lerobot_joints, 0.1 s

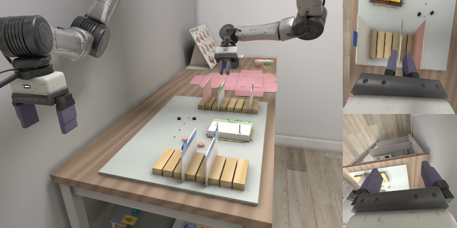R joints 35 15 -25 76 26 -103 20, 580 -222 1005, 0 0 -100, 0 -100 0, 94. L joints -35 18 -99 95 -74 -95 101, -168 17 930, 62 0 -79, -6 -100 -4, 18. Torso joints 642. Base. Camera 949 199 1224, -85 -34 -40, -34 94 -6
{"right_j1.pos": 34.6, "right_j2.pos": 15.0, "right_j3.pos": -24.9, "right_j4.pos": 75.8, "right_j5.pos": 26.2, "right_j6.pos": -102.5, "right_j7.pos": 19.7, "right_grip.pos": 100, "left_j1.pos": -34.7, "left_j2.pos": 18.4, "left_j3.pos": -99.2, "left_j4.pos": 95.0, "left_j5.pos": -74.0, "left_j6.pos": -94.7, "left_j7.pos": 101.1, "left_grip.pos": 19, "t1.pos": 641.8, "forward.pos": 0.0, "left.pos": 0.0, "turn_left.pos": 0.0}

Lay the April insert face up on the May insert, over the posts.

{"right_j1.pos": 34.6, "right_j2.pos": 15.0, "right_j3.pos": -24.9, "right_j4.pos": 75.8, "right_j5.pos": 26.2, "right_j6.pos": -102.5, "right_j7.pos": 19.7, "right_grip.pos": 100, "left_j1.pos": -35.2, "left_j2.pos": 18.4, "left_j3.pos": -98.3, "left_j4.pos": 95.8, "left_j5.pos": -72.0, "left_j6.pos": -93.7, "left_j7.pos": 103.5, "left_grip.pos": 19, "t1.pos": 641.8, "forward.pos": -0.2, "left.pos": 0.0, "turn_left.pos": 0.0}
